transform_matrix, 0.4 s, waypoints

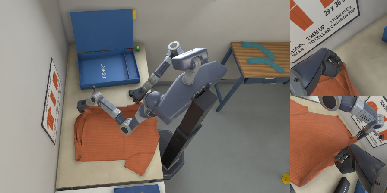R 306 84 943, 3 -2 -100, 21 98 -2, 0, tips 17 46 121, 22 62 125, 4 60 125, -12 57 122, -27 59 109. L 562 425 883, 9 -7 -99, -63 -78 0, 1, tips 16 -44 122, 22 -59 125, 4 -60 125, -12 -55 122, -28 -57 109. Base. Camera -293 788 2462, 33 -43 -84, -68 -72 10
right matrix: -0.977 0.212 0.029 0.306 0.211 0.977 -0.025 0.084 -0.034 -0.018 -0.999 0.943; gripper: 0.000; thumb: 0.017 0.046 0.121; index: 0.022 0.062 0.125; middle: 0.004 0.060 0.125; ring: -0.012 0.057 0.122; little: -0.027 0.059 0.109
left matrix: 0.772 -0.630 0.089 0.562 -0.626 -0.777 -0.067 0.425 0.111 -0.004 -0.994 0.883; gripper: 0.001; thumb: 0.016 -0.044 0.122; index: 0.022 -0.059 0.125; middle: 0.004 -0.060 0.125; ring: -0.012 -0.055 0.122; little: -0.028 -0.057 0.109
base: 0.000 0.000 0.000

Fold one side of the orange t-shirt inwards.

right matrix: -0.977 0.206 0.062 0.271 0.203 0.978 -0.051 0.115 -0.071 -0.037 -0.997 0.943; thumb: 0.018 0.064 0.111; index: 0.021 0.046 0.119; middle: 0.005 0.054 0.122
left matrix: 0.765 -0.630 0.132 0.542 -0.622 -0.777 -0.103 0.441 0.167 -0.004 -0.986 0.883; gripper: 0.000; thumb: 0.018 -0.066 0.111; index: 0.021 -0.044 0.119; middle: 0.004 -0.052 0.122; ring: -0.012 -0.056 0.122
base: 0.000 0.000 -0.001
